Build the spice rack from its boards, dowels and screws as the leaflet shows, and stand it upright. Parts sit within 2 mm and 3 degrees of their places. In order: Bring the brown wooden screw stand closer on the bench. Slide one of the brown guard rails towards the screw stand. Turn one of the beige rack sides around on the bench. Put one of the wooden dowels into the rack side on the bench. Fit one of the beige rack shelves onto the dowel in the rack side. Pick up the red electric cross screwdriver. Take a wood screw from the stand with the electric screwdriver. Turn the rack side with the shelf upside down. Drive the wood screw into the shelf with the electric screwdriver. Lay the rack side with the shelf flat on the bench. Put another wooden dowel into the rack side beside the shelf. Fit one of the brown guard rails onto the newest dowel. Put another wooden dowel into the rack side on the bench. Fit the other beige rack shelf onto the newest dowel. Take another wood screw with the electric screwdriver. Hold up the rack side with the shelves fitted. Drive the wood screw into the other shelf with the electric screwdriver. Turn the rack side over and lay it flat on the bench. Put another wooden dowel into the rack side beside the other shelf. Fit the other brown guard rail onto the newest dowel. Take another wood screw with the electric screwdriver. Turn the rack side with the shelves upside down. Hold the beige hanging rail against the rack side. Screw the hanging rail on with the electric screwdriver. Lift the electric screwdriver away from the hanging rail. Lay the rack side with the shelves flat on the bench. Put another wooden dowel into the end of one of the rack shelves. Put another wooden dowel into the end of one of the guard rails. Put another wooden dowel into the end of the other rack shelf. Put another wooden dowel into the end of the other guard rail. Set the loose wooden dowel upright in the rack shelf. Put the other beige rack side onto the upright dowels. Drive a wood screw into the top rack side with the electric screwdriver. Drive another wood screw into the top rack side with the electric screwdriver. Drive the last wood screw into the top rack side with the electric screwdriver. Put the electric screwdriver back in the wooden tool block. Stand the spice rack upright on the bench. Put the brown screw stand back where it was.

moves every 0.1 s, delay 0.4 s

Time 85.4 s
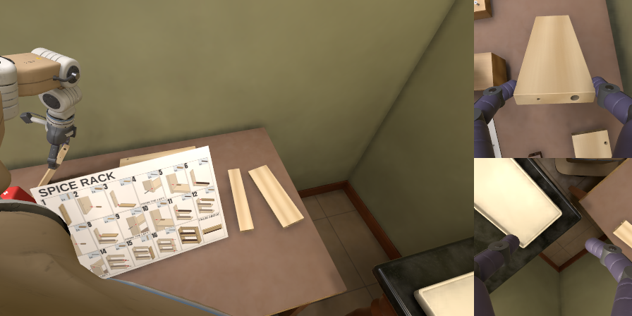C549 R598566265500600500415500552070t500456646i500543647e615495213 L365636373451587495488500599072t500546646i500457646e403551330

R500478498e499479503 L501477498e503481502
R501479498e499479503 L501477498e503481502
R501479498e499479502 L501477497e503481501
R500478498e499479503 L501477498e503481501
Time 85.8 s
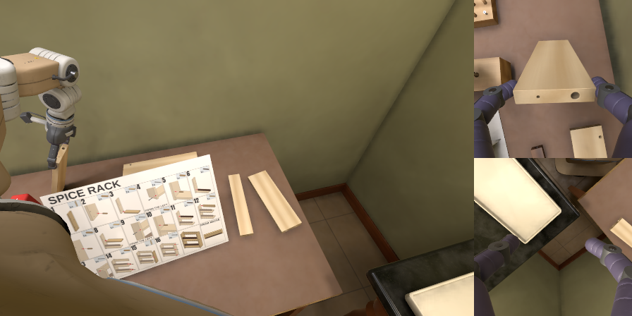C549 R598566265500600500415500552070t500456646i500543647e615495213 L365636373451587495488500599072t500546646i500457646e403551329

R500479498e499480503 L500478498e503482501
R500479498e499479503 L501477498e503482501
R500480498e500480503 L501478497e503482501
R501483498e501481503 L501481497e504484502
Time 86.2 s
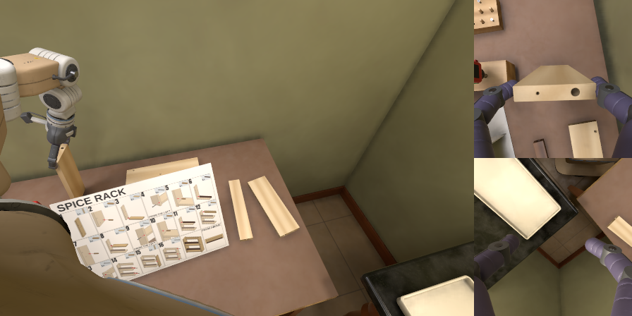C549 R598567265500600500415500552070t500456646i500543647e615495213 L365636373451587495488500599072t500546646i500457646e403552329

R501487498e501485503 L501485498e505488502
R501492498e500491503 L501490498
hold
hold
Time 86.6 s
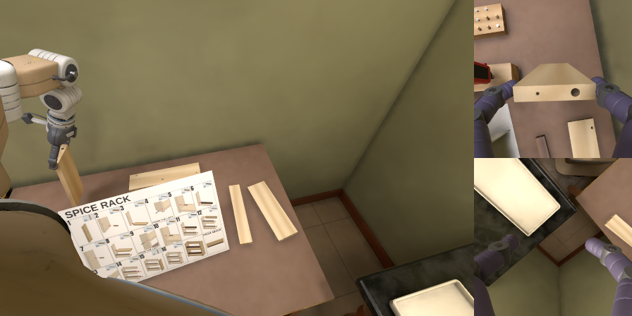C549 R598568265500600500415500552070t500456646i500543647e615496214 L365637373451587495488500599072t500546646i500457646e403553329

hold
L503496499501499500500
L506494500502497499500
L509492501503495498500
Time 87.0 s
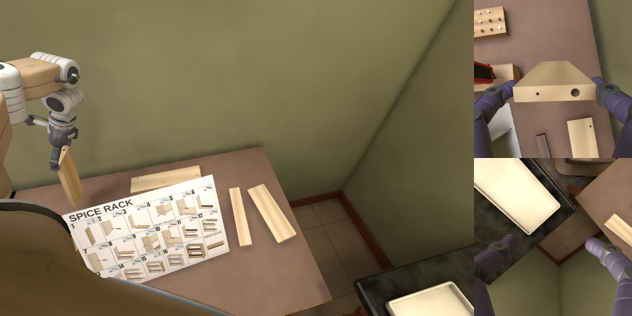C549 R598569265500600500415500552070t500456646i500543647e616496214 L365638373451587494488500599072t500546646i500457646e404554329

L512491503503492497500
L516489505504490496500
L520487506506488496500
L522486507507487496500
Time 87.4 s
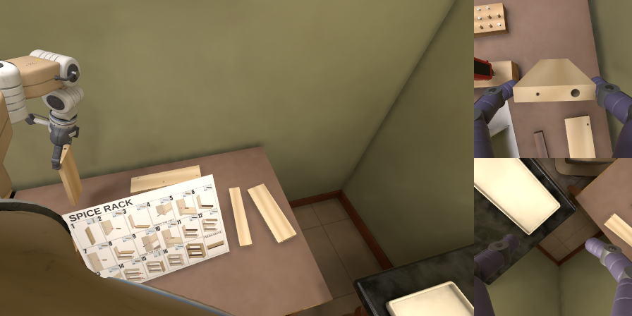C549 R598568265500600500415500552070t500456646i500543647e616496214 L367637374453588495484498599072t500546646i500457646e404553330

L523485507507485495500
L525485508507484494500
L525485509508485494500
L526484508508484494500
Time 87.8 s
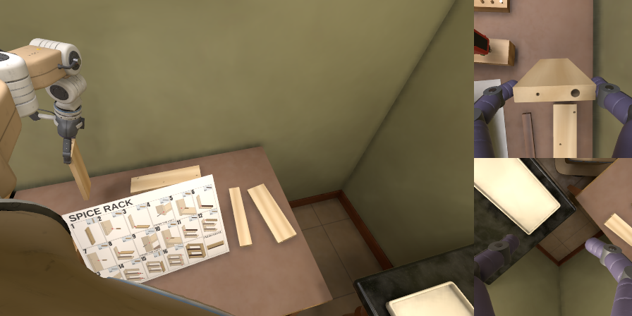C549 R598568265500600500415500552070t500456646i500543647e616496213 L375633378460591494468492594072t500546646i500457646e408551332

L526484508508484494500
L526484508507484494500
L525485507507484494500
L525485507508484494500
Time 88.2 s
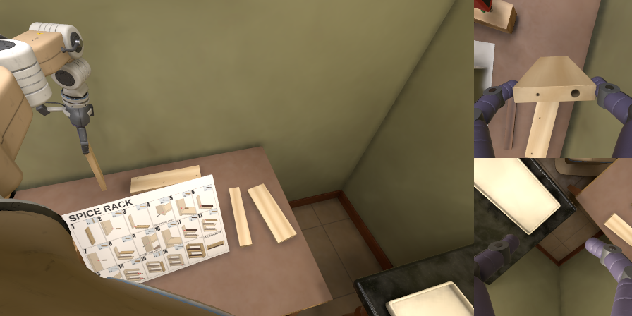C549 R598568265500600500415500552070t500456646i500543647e616496213 L385627382470595496446486583072t500546646i500457646e413548335

L525485507508485494500
L525485508508484494500
L526484508508484494500
L526485508507484494500e501488500
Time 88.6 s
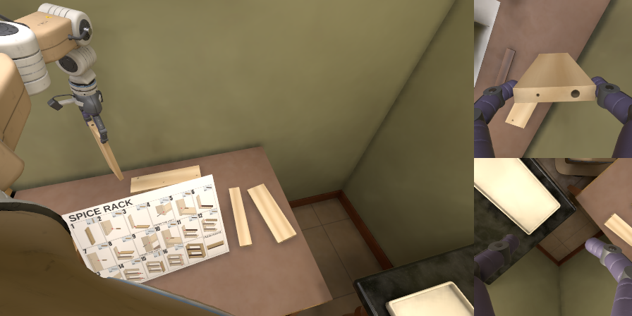C549 R598568265500600500415500552070t500456646i500543647e615496213 L396622387479598500426484565072t500546646i500457646e414543336

L526484508508484493500e500487499
L525485508508485494500e500490499
L525485508508484494500e501489499
L525485507507485494500e503490500
